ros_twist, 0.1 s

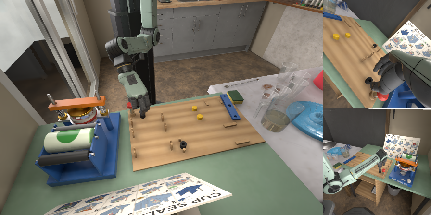R 395 -289 859, -1 0 -100, 99 -13 -1, 33, tips 20 30 149, 31 82 150, 8 82 150, -14 48 80. Camera 851 -519 1328, -57 44 -69, 62 79 -1

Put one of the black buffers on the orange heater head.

twist: {linear: {x: -0.001, y: 0.002, z: -0.027}, angular: {x: 0.00, y: 0.00, z: 0.00}}
gripper: {position: 0.033}
thumb: {thumb_x: 0.000, thumb_y: 0.000, thumb_z: 0.000}
index: {index_x: 0.000, index_y: 0.000, index_z: 0.000}
middle: {middle_x: 0.000, middle_y: 0.000, middle_z: 0.000}
ring: {ring_x: 0.000, ring_y: 0.000, ring_z: 0.000}
